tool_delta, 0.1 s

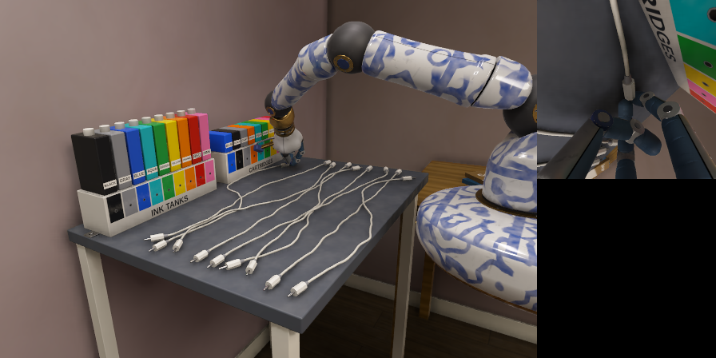R 64 340 1200, 17 82 55, 25 -58 78, 14, tips 0 28 100, 12 8 150, 1 -2 142. Base. Camera 352, -1 31 95, 100 4 0

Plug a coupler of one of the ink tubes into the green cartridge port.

R499500501500500500496t500500501i498492498m497503503 B500500500
